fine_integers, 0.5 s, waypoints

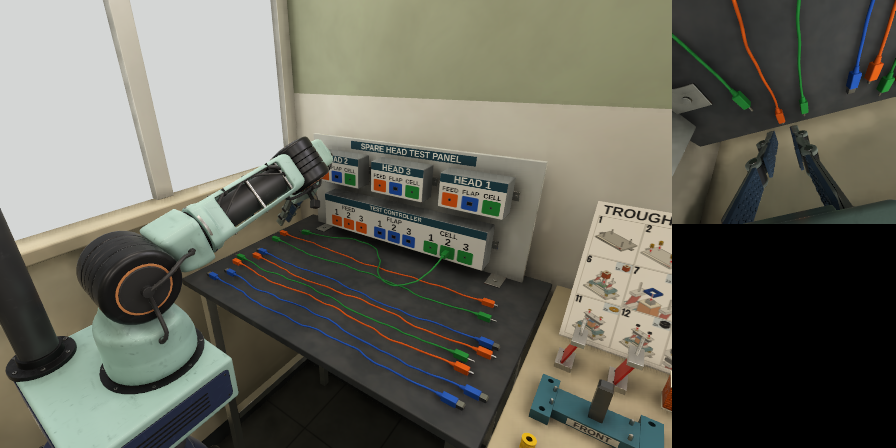R 663 360 70, -1 58 -82, -100 -1 0, 25. Base. Camera -134 -508 570, 71 57 -41, 62 -79 -3
66264,36019,7006,-18811,18650,6016,2502,0,0,0

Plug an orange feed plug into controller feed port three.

66316,35947,2237,-18656,18762,5898,2502,3,-2,0
